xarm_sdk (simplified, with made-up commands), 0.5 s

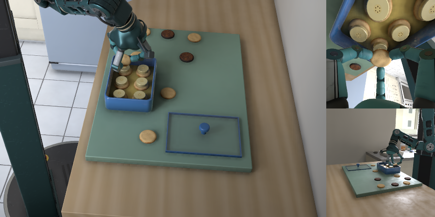R 209 -120 982, -8 21 -97, -98 14 11, 38, tips 0 -27 136, 24 14 136, -23 14 136. Base. Camera -48 -1098 1829, 26 65 -72, 94 -33 4
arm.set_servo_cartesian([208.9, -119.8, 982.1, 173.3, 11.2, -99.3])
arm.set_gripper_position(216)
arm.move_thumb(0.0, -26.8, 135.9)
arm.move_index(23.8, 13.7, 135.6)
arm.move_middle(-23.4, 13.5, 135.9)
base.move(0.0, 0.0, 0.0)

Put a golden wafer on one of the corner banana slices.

arm.set_servo_cartesian([211.0, -118.8, 965.6, 173.3, 11.2, -99.3])
arm.set_gripper_position(130)
arm.move_thumb(0.0, -24.3, 134.6)
arm.move_index(19.3, 11.0, 133.5)
arm.move_middle(-19.2, 11.0, 133.8)
base.move(-0.1, 0.0, 0.0)
